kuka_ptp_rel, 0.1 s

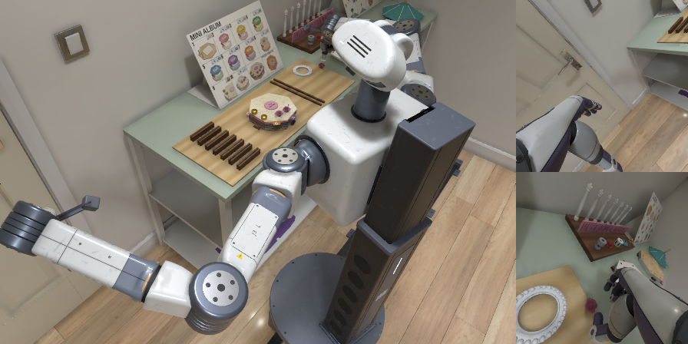R joints 100 49 -119 61 71 -56 68, 698 -511 54, 0 0 -100, 71 -71 0, 27, tips 17 18 106, 17 76 108, 7 44 74, -10 40 66, -21 39 60. L joints 85 124 -68 86 114 -78 -36, 229 703 223, 0 0 -100, -100 0 0, 96, tips 15 12 123, 21 -106 124, 4 -106 125, -13 -107 122, -28 -104 102. Torso joints 574. Base. Camera -375 632 925, 56 -41 -72, -58 -81 1

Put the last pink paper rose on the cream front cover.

R: PTP_REL {A1 -0.62, A2 -0.12, A3 0.01, A4 -0.27, A5 -0.17, A6 0.50, A7 0.25}
